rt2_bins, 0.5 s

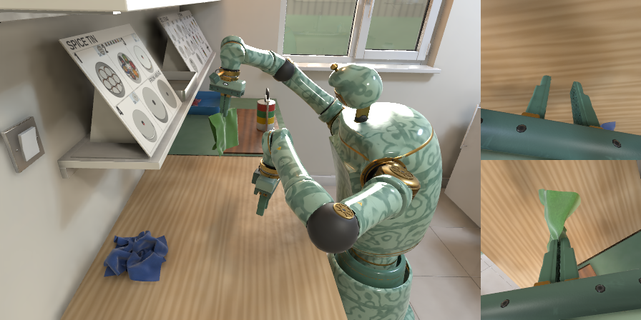R 596 -106 318, 14 0 -99, 95 -28 13, 2. L 461 189 133, 14 -1 -99, 33 94 4, 29. Base. Camera 513 913 676, 2 -88 -47, -100 -3 2

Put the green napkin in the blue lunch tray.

0 139 121 147 120 124 177 255 128 128 128 128 128 128 189 128 128 128
